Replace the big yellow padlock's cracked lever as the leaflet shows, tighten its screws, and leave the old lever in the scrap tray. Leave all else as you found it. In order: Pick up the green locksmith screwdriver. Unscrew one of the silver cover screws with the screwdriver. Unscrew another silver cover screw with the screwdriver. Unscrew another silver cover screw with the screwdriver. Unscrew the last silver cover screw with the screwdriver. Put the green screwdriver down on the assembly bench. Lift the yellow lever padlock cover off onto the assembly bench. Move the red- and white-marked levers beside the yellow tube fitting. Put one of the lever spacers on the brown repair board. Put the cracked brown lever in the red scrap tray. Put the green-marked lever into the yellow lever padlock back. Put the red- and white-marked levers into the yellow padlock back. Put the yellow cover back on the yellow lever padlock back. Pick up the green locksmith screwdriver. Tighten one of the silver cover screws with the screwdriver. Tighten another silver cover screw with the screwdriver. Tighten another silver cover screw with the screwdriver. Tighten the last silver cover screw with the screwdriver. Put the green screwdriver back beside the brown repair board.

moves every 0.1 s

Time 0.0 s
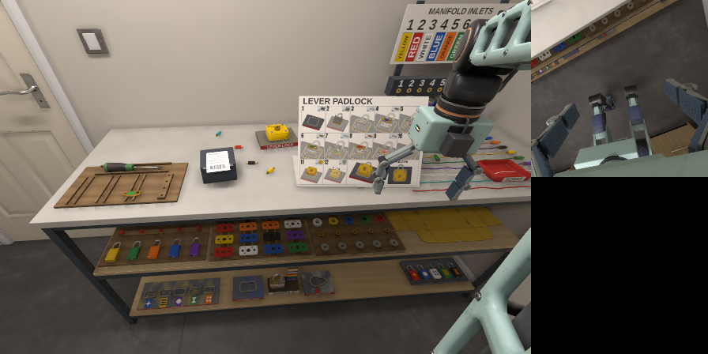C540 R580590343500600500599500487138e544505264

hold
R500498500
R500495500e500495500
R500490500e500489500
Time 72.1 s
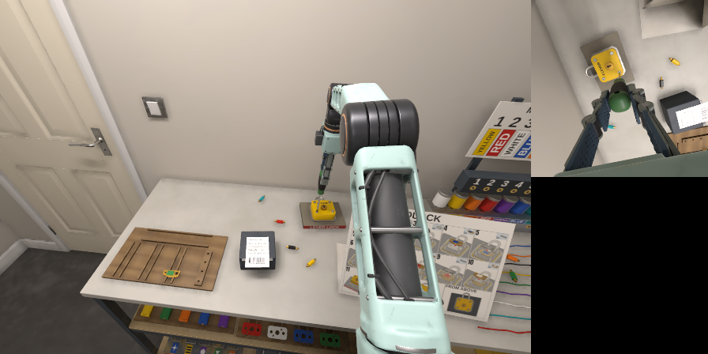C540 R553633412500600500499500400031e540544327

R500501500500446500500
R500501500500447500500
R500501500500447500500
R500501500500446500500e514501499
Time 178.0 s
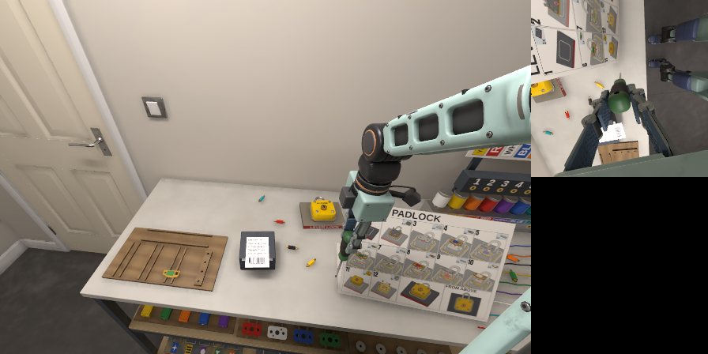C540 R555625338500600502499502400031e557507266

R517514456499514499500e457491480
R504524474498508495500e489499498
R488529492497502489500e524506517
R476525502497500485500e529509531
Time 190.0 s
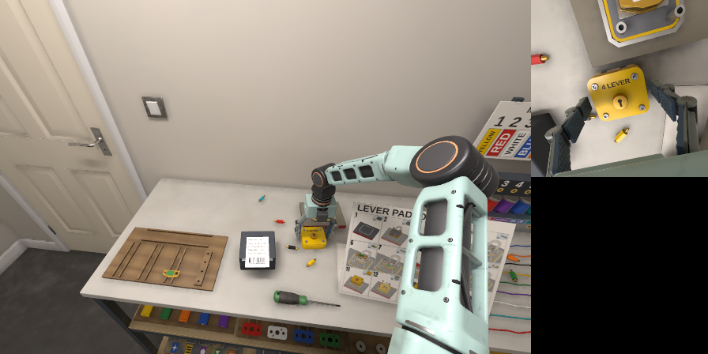C540 R547684389499600500600501502102e577561326

R503470509
R506467518500500500491
R510467526
R514470531500500500480
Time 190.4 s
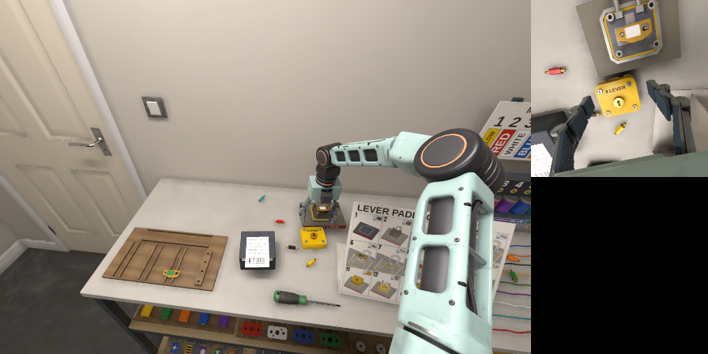C540 R551670398499600500600501502092e576557325

R518480535e496517510
R520490539500500500480e494528515
R521499541
R519505537
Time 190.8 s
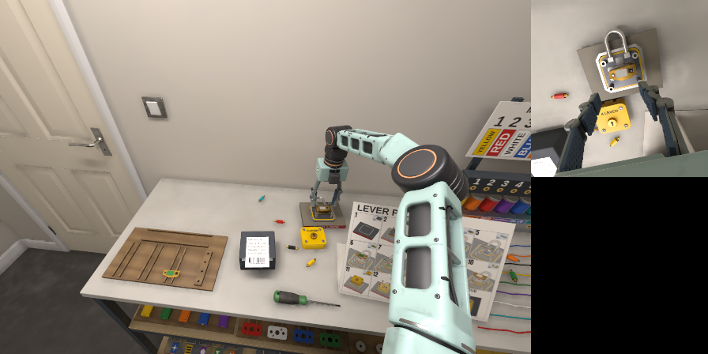C540 R559666415499600499600501502068e572568331

R511513522
R505519509
R502514502
hold
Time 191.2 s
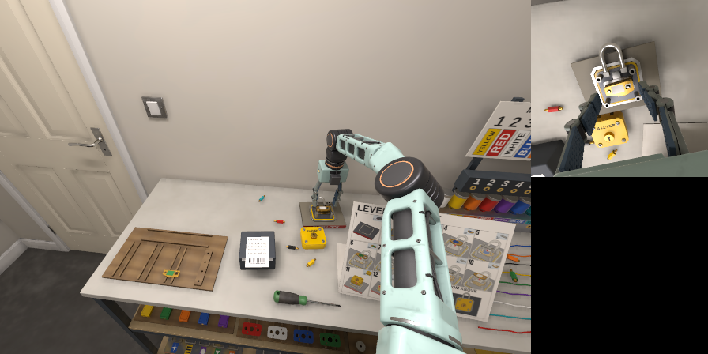C540 R562671418499600499600501502068e569578335

hold
hold
R499507501
R499515501500501500500
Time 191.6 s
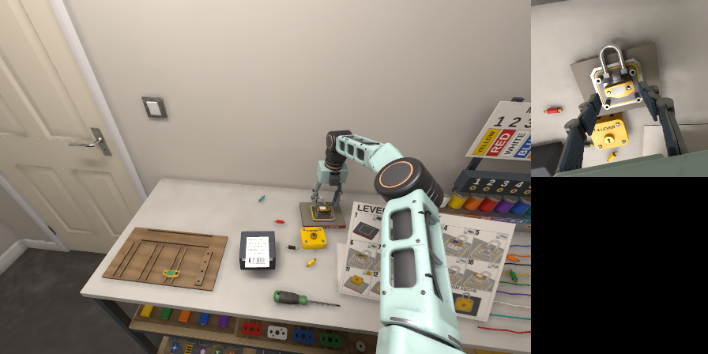C540 R561672419499600500600501502068e569578335

R499517500
R500515499
R500508500
hold
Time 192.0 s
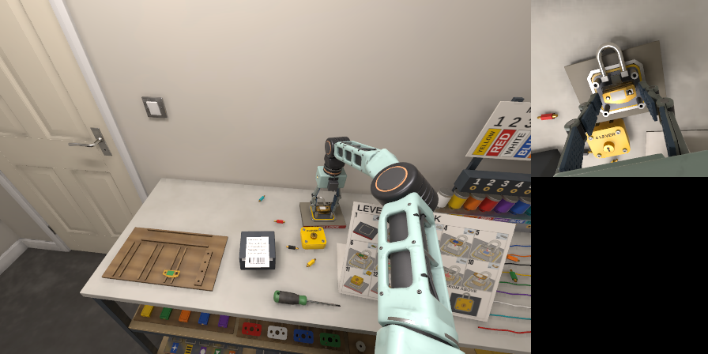C540 R561678419499600499600501501068e568581336

hold
hold
R500500500500500500460
R500500500500500500460
R500500500500500500460
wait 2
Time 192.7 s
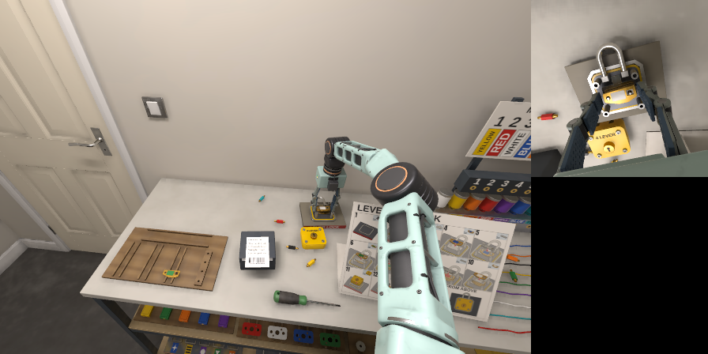C540 R561678419499600500600501501058e568581336

R500500500500500500460
R500500500500500500460
R500500500500500500490
R500500500500500500490
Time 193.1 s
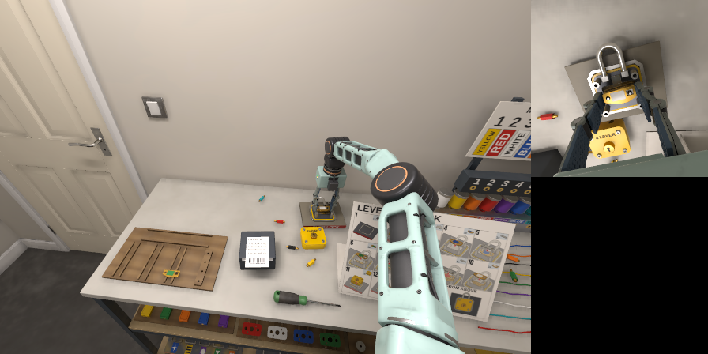C540 R561678419499600500600501501054e568581336

R500500500500500500490
hold
hold
hold
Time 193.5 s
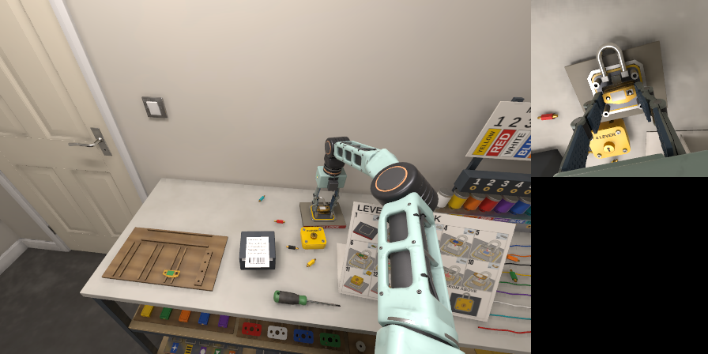C540 R561678419499600500600501501054e568581336

hold
hold
hold
R500489500
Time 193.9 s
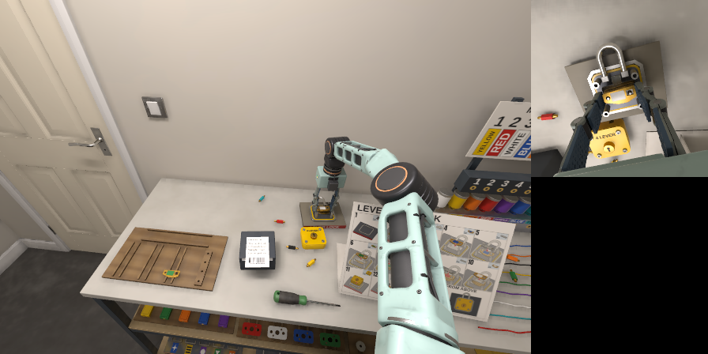C540 R561678419499600499600501501054e568581336

R499478497
R493472486
R485473474e516460483
R480481463e516459480
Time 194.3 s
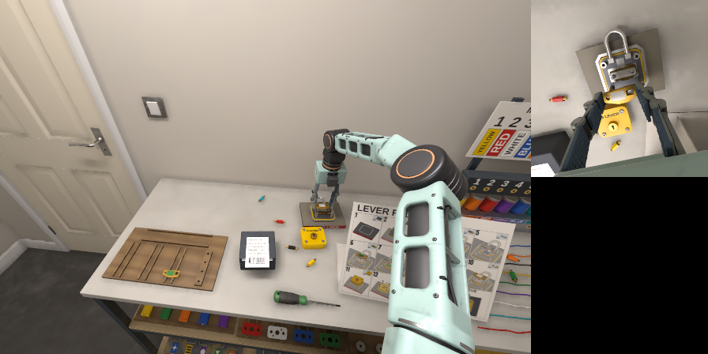C540 R557667411500600501600500501054e572569331

R477490457e512462480
R477497454e509466480
R479499453e506469481
R482500451e504472481
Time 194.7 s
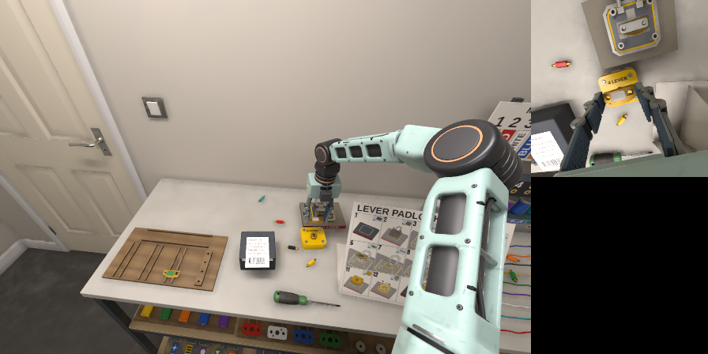C540 R548666393500600501600500501054e576552322

R483500451e501473481
R483502451e499475482
R484504451e497478485
R485511453e495484489
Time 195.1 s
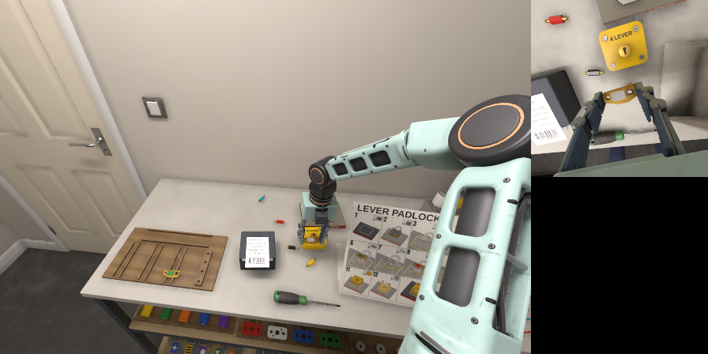C540 R540667370500600501600500501054e576540314

R486518455e492490495
R487528460e490498504
R490534468e489506512
R493536478e489513516
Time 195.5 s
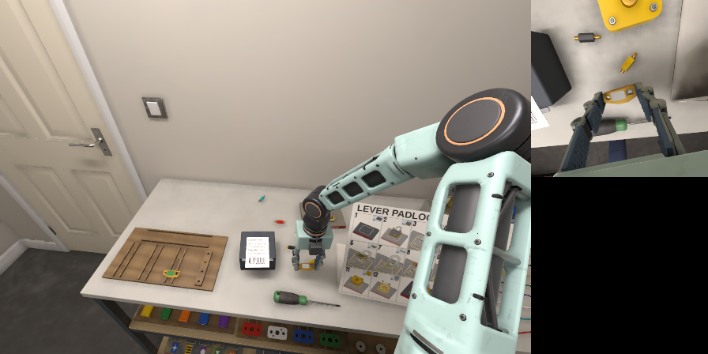C540 R534680354499600500600501501054e571539315

R496534487e489516517
R498524495e492514514
R499515498e495509509
R500507499e498504504
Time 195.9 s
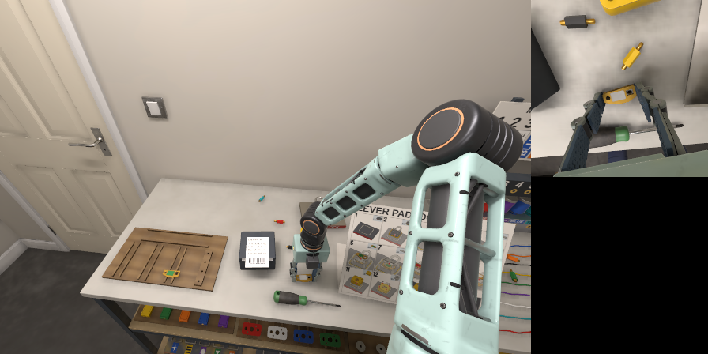C540 R533689351500600500600500501054e568544321

Re500502501
R501502500499500500500
hold
hold
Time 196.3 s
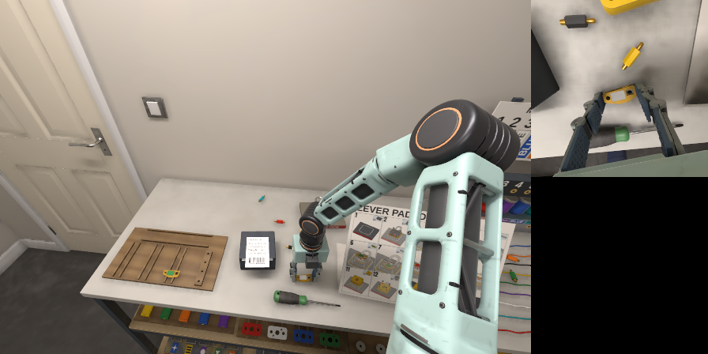C540 R534689351500600500600500502054e568544321

R501502500500500500511
hold
hold
hold
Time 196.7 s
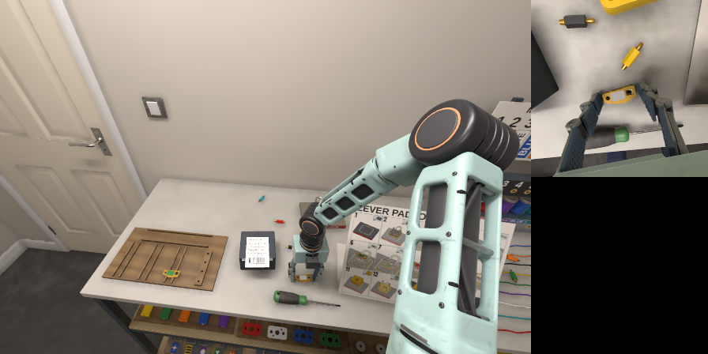C540 R534689351500600500600500502065e567544321

hold
R500502501
R500503501
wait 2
R501492501500500501500
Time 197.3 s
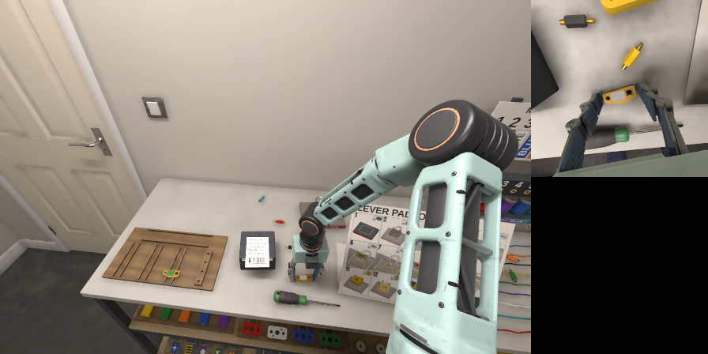C540 R534689352500600500600500502065e567544321

R501480503
R503468513
R506463524
R509464533
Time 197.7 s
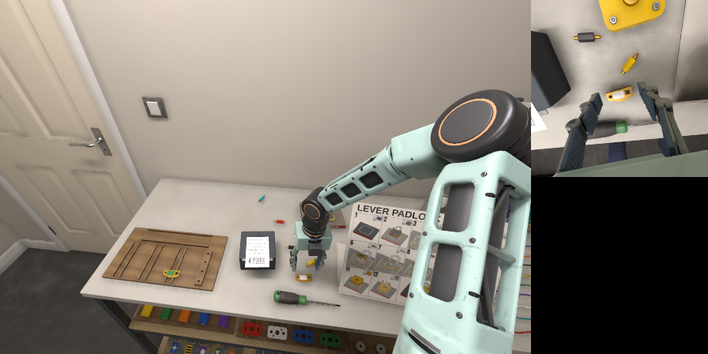C540 R535677357500600500600500502065e571539315

R511467539e513502494
R512475544e511511503
R514485547e507517510
R515492551e504522516
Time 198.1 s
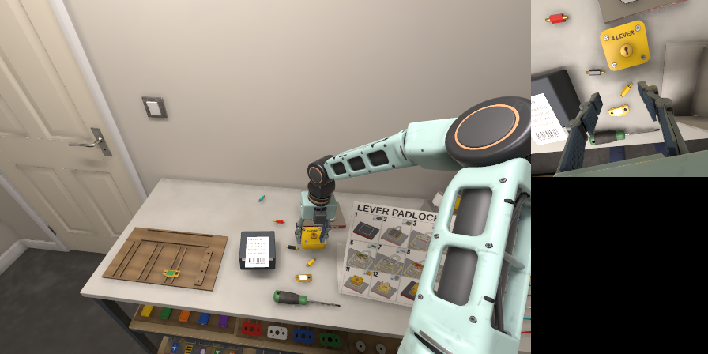C540 R541666375499600499600501502065e576542315

R516496551e501526519
R517499550e499528519
R519500548e497530519
R523500548
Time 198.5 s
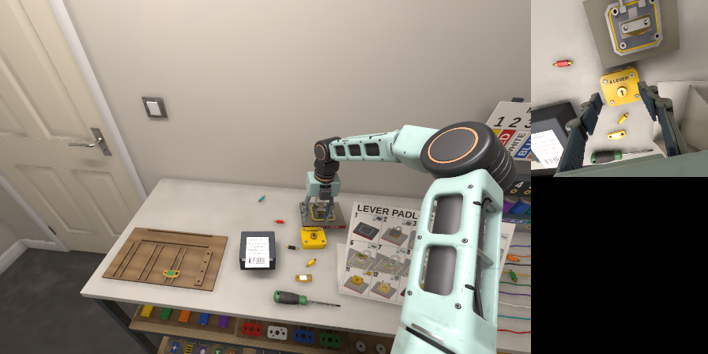C540 R548665397499600499600501501065e576555324

R526501547
R526502546
R525504542
R515512526
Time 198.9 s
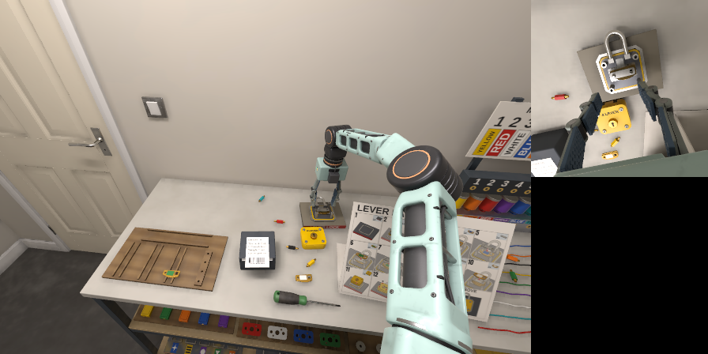C540 R559666416499600498600501501065e570572333

R506519512
R501514504
R500506501
hold
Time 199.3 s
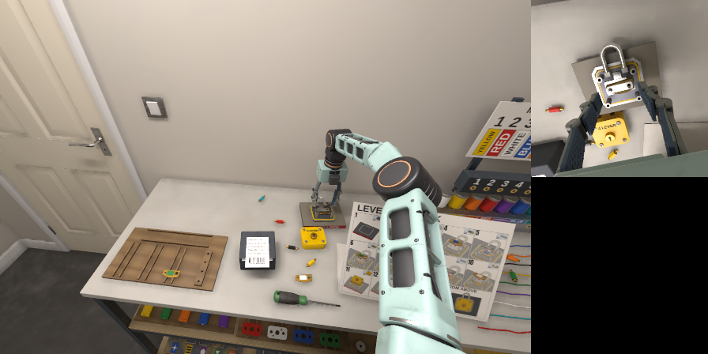C540 R561671419499600499600501501065e568577335

hold
R500507500
R500514500
R500517500
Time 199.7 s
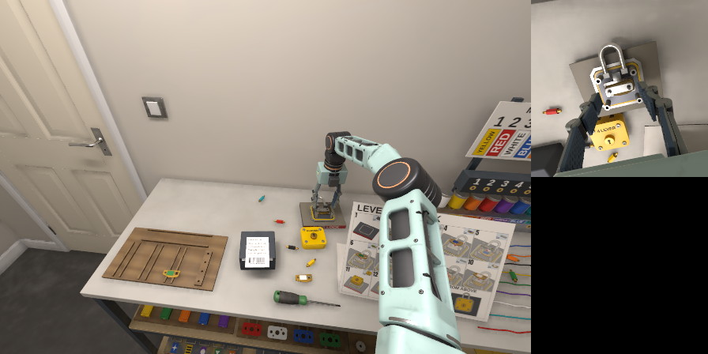C540 R561674419500600499600500501065e568579335

R500515500
R500509500
hold
hold
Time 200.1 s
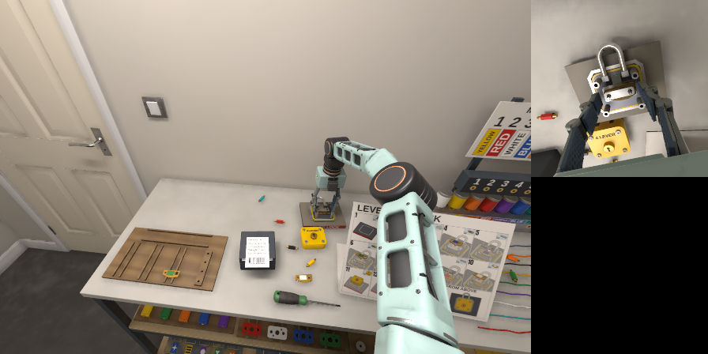C540 R561679419500600499600500501065e568581336

R500500500500500500460
R500500500500500500460
R500500499500500500460
R500500500500500500460
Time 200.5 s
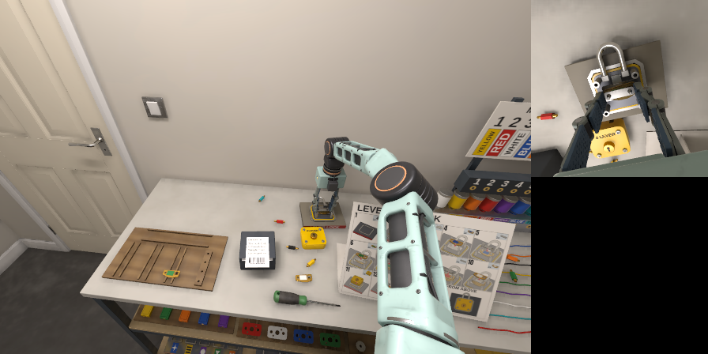C540 R561678418500600499600500501051e568581336

R501500500500500500490
R500500500500500500490
R500500500500500500490
hold
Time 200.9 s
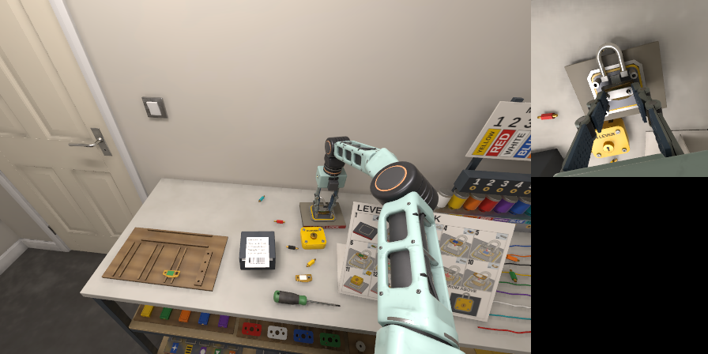C540 R561678419500600500600500501045e568581336

R499502499500500500460
R499502499500500500460
R499502499500500500460
hold
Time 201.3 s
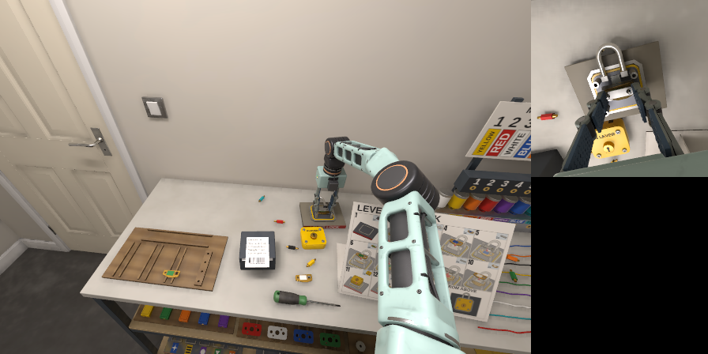C540 R561678419500600500600500501045e568580336

hold
hold
hold
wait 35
R499500500499500501515
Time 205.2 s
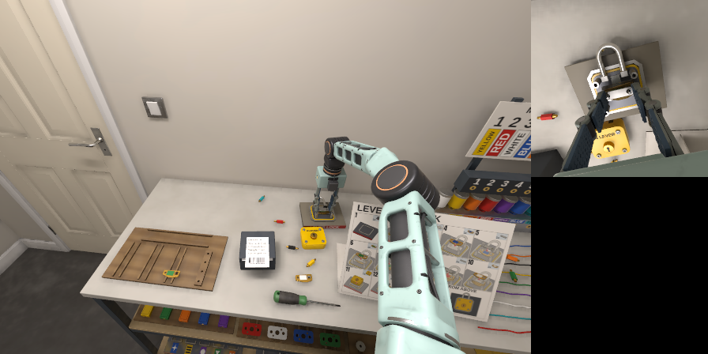C540 R561678419500600500600500501045e568580335

R499499500
hold
hold
R501499500
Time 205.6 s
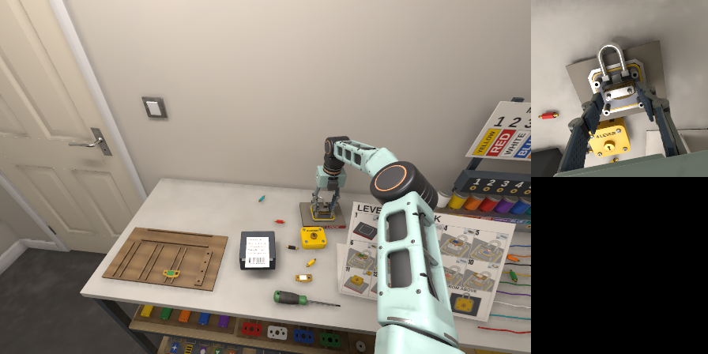C540 R561678419499600499600501501060e568581336

hold
hold
hold
R499500500500500500495
R498500500
